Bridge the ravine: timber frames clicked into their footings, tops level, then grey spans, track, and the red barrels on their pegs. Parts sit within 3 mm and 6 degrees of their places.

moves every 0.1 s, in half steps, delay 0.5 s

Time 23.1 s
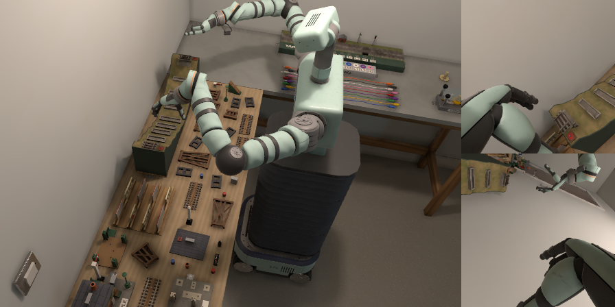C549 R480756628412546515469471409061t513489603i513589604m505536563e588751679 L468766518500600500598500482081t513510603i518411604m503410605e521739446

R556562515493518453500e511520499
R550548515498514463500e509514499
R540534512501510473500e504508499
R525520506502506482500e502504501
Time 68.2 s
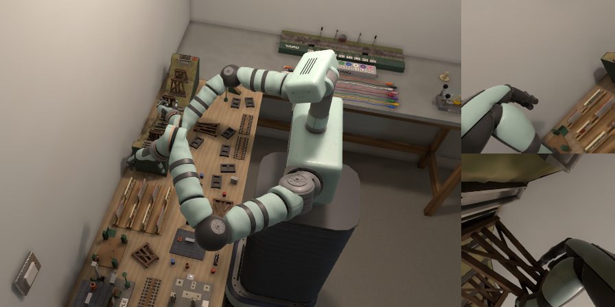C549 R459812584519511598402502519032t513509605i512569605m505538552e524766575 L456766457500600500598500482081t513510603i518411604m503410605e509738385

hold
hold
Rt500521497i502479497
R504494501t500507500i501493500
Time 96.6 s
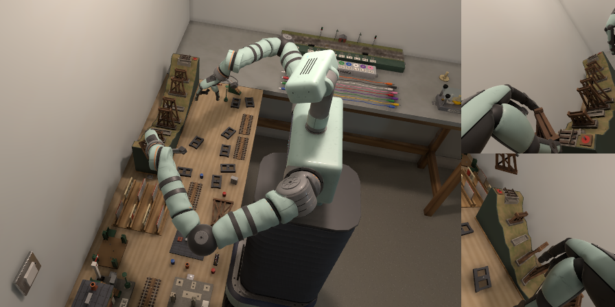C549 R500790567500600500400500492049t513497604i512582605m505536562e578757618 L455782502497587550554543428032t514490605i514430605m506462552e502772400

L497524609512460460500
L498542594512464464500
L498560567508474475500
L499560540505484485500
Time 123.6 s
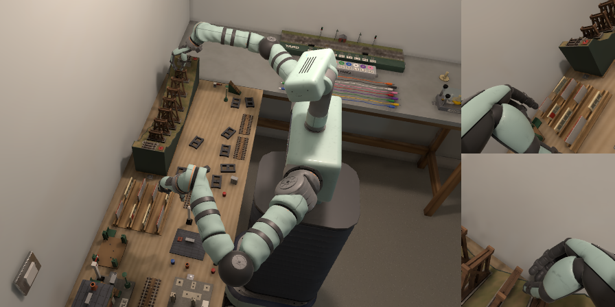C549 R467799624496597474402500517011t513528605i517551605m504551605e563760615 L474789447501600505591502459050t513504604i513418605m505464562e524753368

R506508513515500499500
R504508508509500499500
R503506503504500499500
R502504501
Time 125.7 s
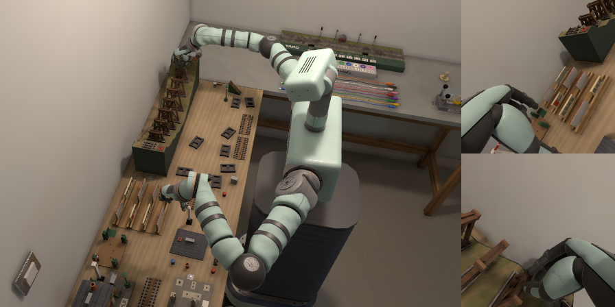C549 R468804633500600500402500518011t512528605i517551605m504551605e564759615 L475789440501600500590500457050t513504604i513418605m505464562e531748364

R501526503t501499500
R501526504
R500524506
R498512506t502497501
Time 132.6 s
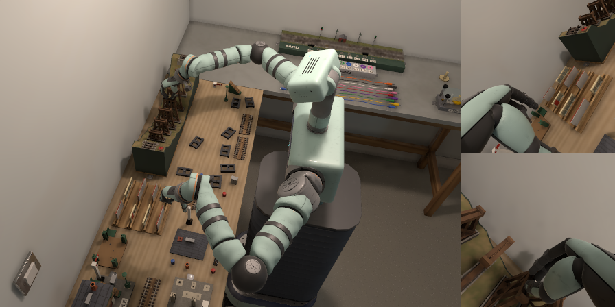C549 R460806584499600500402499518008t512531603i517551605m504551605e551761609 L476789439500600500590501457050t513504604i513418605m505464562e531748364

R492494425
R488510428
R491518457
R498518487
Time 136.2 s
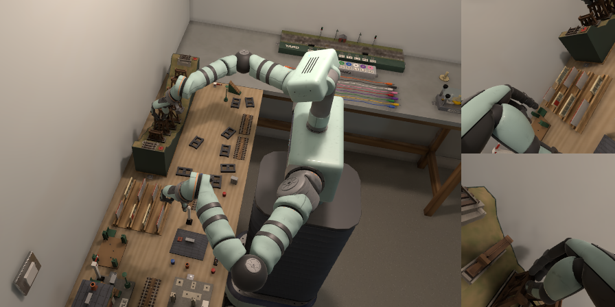C549 R454806552500600500402500518008t511530603i517551605m504551605e535763595 L476789439500600500590501457050t513504604i513418605m505464562e531748364

R498470468
R498476438i500506502
R493494426
R490512431t500498501
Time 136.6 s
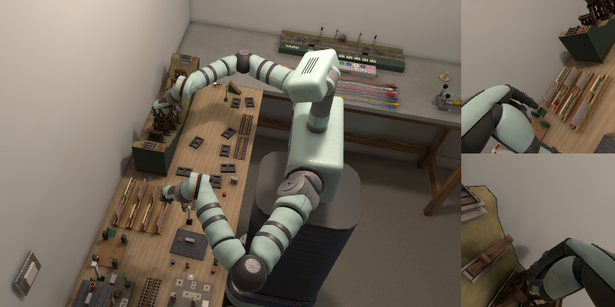C549 R454806552500600500402500518000t513537601i518544603m504546603e535763595 L476789440500600500590500457050t513504604i513418605m505464562e531749364

R493518458
R498518489
R503516503
R506518506
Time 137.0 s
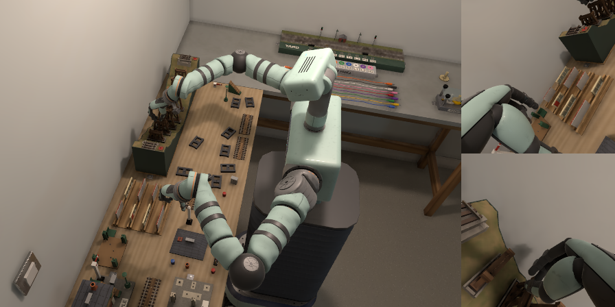C549 R452802546500600500402500518008t512529604i518550605m504550605e531761591 L475789440500600500590500457050t513504604i513418605m505464562e531748364

R503524505t501501500
R500528506
R497528508t502497501
R497526508
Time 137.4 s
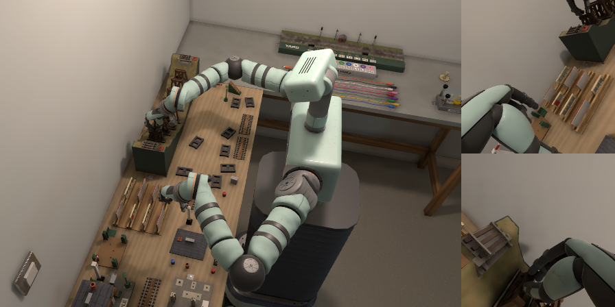C549 R450805536500600501402500518011t512527605i518551605m504550605e527763585 L475789439500600500590500457050t513504604i513418605m505464562e531748364

R497516508t502495502
R496504507
R497490503t501494502
R502476501t500495502
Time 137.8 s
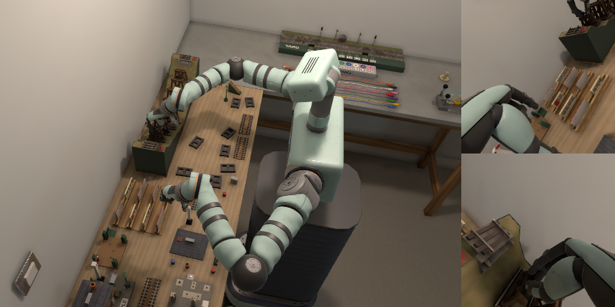C549 R451806536500600500402500518007t512531603i518551605m504550605e527764584 L476789439500600500590501457050t513504604i513418605m505464562e531748364

R504460499t499498501
R506454500t499501500
R506468500t499503499
hold
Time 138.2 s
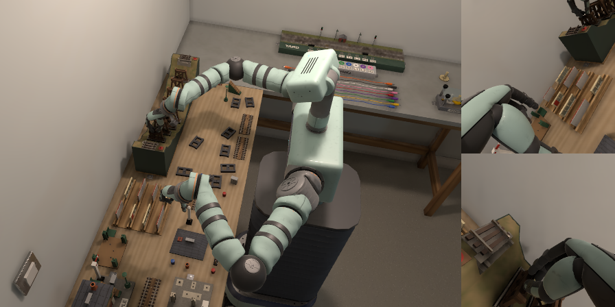C549 R450806536500600500402500518009t514529604i518551605m504550605e527763584 L476789440500600500590500457050t513504604i513418605m505464562e531749364

R501498503
hold
hold
hold
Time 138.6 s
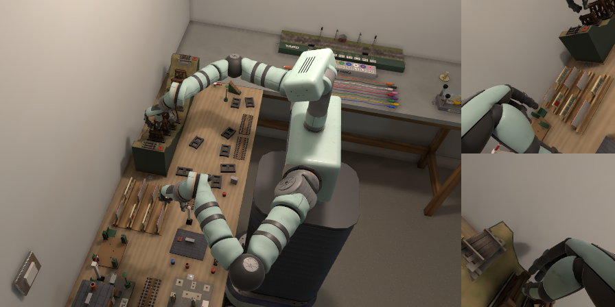C549 R450800536500600500402500518013t513525605i518551605m504551605e527760585 L475789440500600500590500457050t513504604i513418605m505464562e531748364

R506496502
R506496502
hold
hold
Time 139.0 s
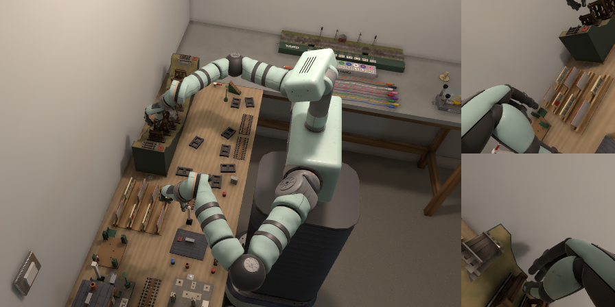C549 R450798536500600500402500518010t513528605i518551605m504551605e527759585 L475789440500600500590500457050t513504604i513418605m505464562e531748364

B500499500
R504496501 B500493500
B500482500
B499469500
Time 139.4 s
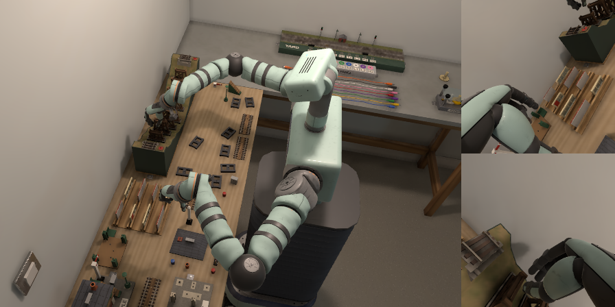C549 R450798536500600500402500518010t513528605i518551605m504551605e527759585 L475789440500600500590500457050t513504604i513418605m505464562e531748364

B499457500
B499448500
B499441500
B499438500
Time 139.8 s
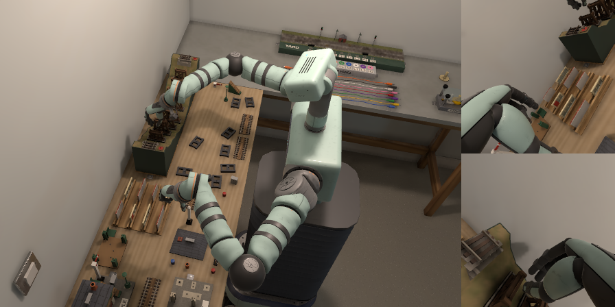C549 R451798537500600501402500518010t513528605i518551605m504551605e527759586 L475790441500600501590500457050t513504604i513418605m505464562e531748365

B499438500
B499441500
B499446500
B499453500
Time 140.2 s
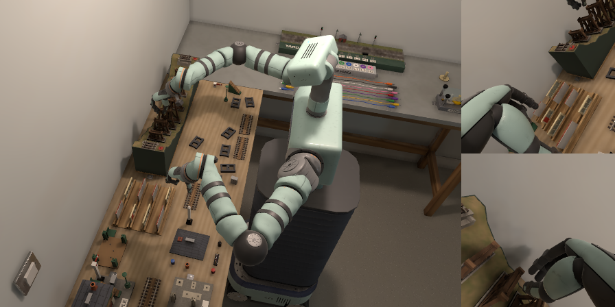C549 R455798558500600500402500518010t513528605i518551605m504551605e531759604 L480789462500600500590500457050t513504604i513418605m505464562e534748382

B499464500
B499476500
B500489500
R500496487
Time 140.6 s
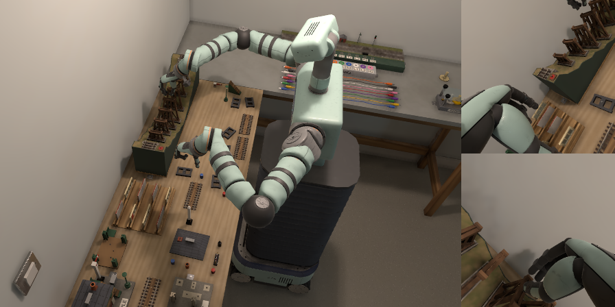C549 R460798584500600500402500518010t513528605i518551605m504551605e536759630 L485789488500600500590500457050t513504604i513418605m505464562e540748408

hold
hold
hold
hold
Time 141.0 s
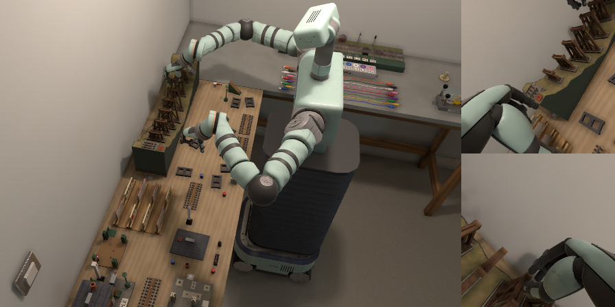C549 R463798599500600500402500518010t513528605i518551605m504551605e539759646 L488789503500600499590500457050t513504604i513418605m505464562e544748424

hold
hold
hold
R518494508500498500500 L500500500500508500500t500498500i500501500
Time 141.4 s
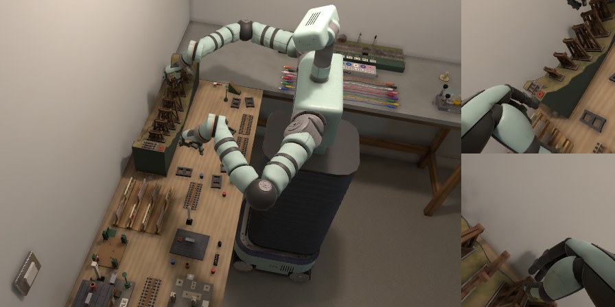C549 R462798597500600501402500518010t513528605i518551605m504551605e539759646 L487790500500600501590500457050t513504604i513418605m505464562e544748425

R538490524500494500500 L498504506500518500500t500495500i500505500
R560486540500490500500 L497516514500528500500t500495500
R581482555500488500500 L495534520500538500500t500495500i500504500
R596480564500486500500 L493548521500546500500
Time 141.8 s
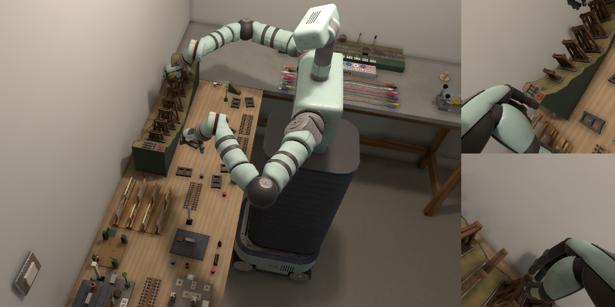C549 R463798598500600500402500518010t513528605i518551605m504551605e539759647 L488789501500600500590500457050t513504604i513418605m505464562e544748425

R606478568498484499500 L491556520500548500500t500489500i500511500m500500499
R610478569499484497500 L491560520499550502500t500498500i500502500m499500500
R608478568501484498500 L491564520499552502500t500488500i500512500m500500499
R598480561501486498500 L490566518500552500500t500504500i500496500m500500501
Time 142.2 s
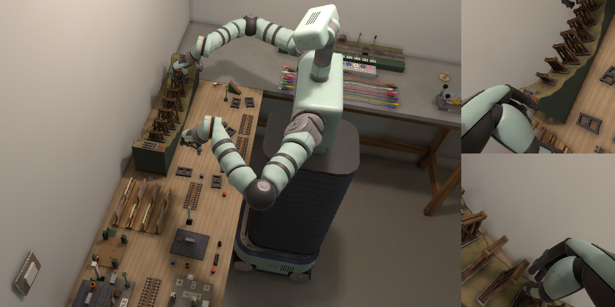C549 R472796603500600500401500512010t513528605i518551605m504551605e545758654 L486792503500600500582500443043t513499605i513423606m505464562e543750425

R582484551501488498500 L489570520500554500500
R557488536501490498500 L488576521499556502500
R535490522 L488580521499556502500
R518494510499498497500 L488578517499552502500
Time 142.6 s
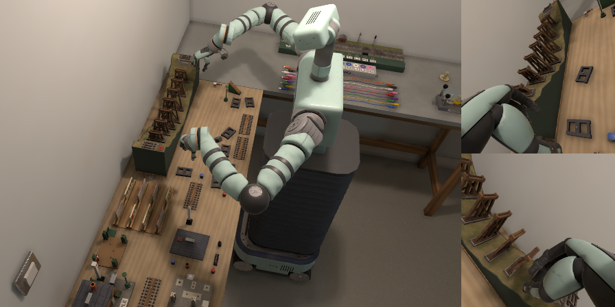C549 R495792618499600500400499501010t513528605i518551605m504551605e566754672 L484806507500600500556500417033t513492605i513429606m505464562e540761427

L490570516499544502500
L494552511499530502500
L498534506499516502500
L502516501500506500500
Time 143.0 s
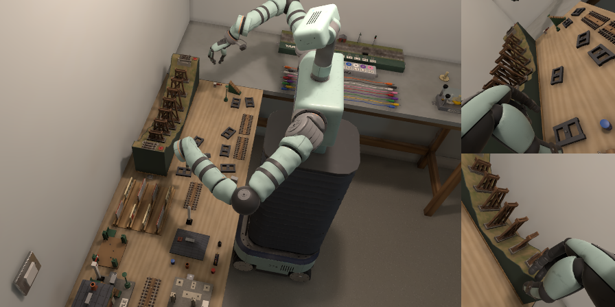C549 R510789628499600500400499493010t513528605i518551605m504551605e588745680 L481822512501600500518500402038t513495605i513426606m505464563e534774435

L503502499
hold
L502496501499500502500
hold
